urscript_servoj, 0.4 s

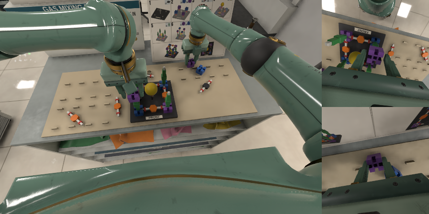R joints 78 14 -74 36 101 -100 47, 631 -223 915, 0 -1 -100, 7 -100 1, 36. L joints 95 25 -89 117 126 -110 -51, 366 59 1045, 0 0 -100, -2 100 0, 48. Torso joints 371. Base. Camera 120 -7 1389, 47 -5 -88, -11 -99 0
servoj([1.3664, 0.2517, -1.2846, 0.6203, 1.7640, -1.7487, 0.8163]) # right
rq_move(173) # right
servoj([1.6652, 0.4382, -1.5606, 2.0504, 2.2009, -1.9254, -0.8887]) # left
rq_move(145) # left
set_torso([0.371])
set_base([0.000, 0.000, 0.0000])

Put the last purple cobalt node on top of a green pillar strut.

servoj([1.4318, 0.3683, -1.3147, 0.9952, 1.9173, -1.9425, 1.1660]) # right
rq_move(255) # right
servoj([1.7235, 0.5721, -1.5344, 2.0477, 2.2904, -1.9653, -0.9543]) # left
rq_move(154) # left
set_torso([0.372])
